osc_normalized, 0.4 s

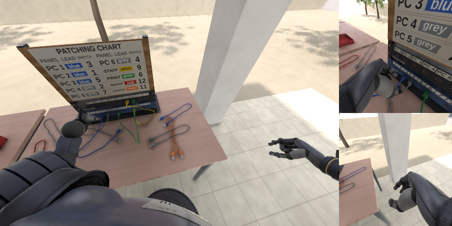R 448 -335 992, 9 64 -77, 99 -14 0, 17, tips 15 25 124, 15 69 126, 6 43 74, -10 40 66, -22 39 60. L 373 558 943, 67 -1 -75, -2 -100 0, 17, tips 15 -24 125, 15 -69 126, 7 -43 74, -10 -40 66, -22 -39 60. Base. Head 18 50. Camera 123 24 1461, 61 20 -76, 31 -95 0

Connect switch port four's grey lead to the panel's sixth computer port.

[0.000, 0.000, 0.000, 0.000, 0.000, 0.000, 0.66, 0.000, 0.000, 0.000, 0.000, 0.000, 0.000, 0.000, 0.000, 0.000, 0.000, 0.000, 0.000, 0.000, 0.000, 0.000, -0.066, -0.082, 0.149, 0.002, -0.012, -0.462, 0.66, 0.000, 0.000, 0.000, 0.000, 0.000, 0.000, 0.000, 0.000, 0.000, 0.000, 0.000, 0.000, 0.000, 0.000, 0.000, 0.000, 0.000, 0.000, 0.000, 0.000]
